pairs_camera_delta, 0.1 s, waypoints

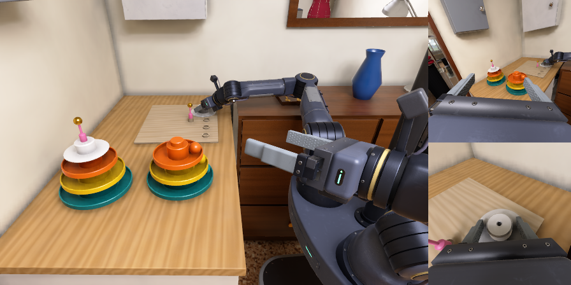R -53 -168 1234, -57 19 80, 71 -37 60, 72. L 93 0 383, -74 -28 62, 66 -13 74, 110. Base. Camera 526, -1 -86 -52

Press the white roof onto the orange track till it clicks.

R: position x=+0 y=+1 z=+0 rotation rx=+0.1 ry=-0.3 rz=+0.5 grip=-40 | L: position x=+0 y=+0 z=+0 | base forward=+0 left=+0 turn_left=+0.1
